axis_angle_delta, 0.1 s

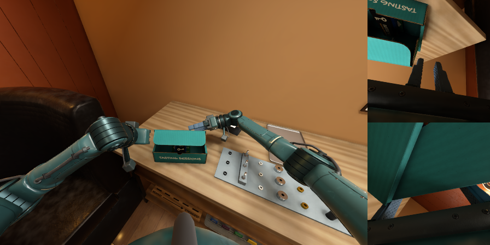R 609 -51 108, 5 93 -38, -66 32 68, 110. L 467 168 183, 71 0 -71, 2 100 3, 22. Base. Camera 116 1 513, 81 0 -59, 0 -100 0

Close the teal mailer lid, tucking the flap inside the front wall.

right position: 0.0 0.0 0.0; rotation: -0.13 -0.71 0.70 0.1
left position: -0.3 -5.1 2.8; rotation: -0.13 0.99 -0.08 12.1
base: 0.0 0.0 0.0
